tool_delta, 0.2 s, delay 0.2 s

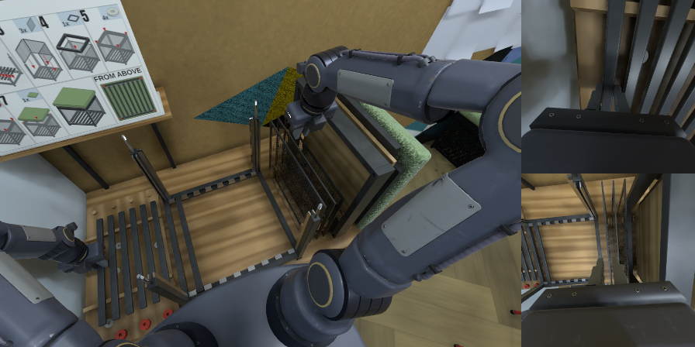R 109 465 464, -8 97 24, 93 -2 38, 16. L -545 843 212, 0 100 0, 92 0 38, 20. Base. Camera 881, 0 82 58, 100 0 0

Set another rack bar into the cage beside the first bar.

R500500500500500500500 L507529447500500493489 B500500500
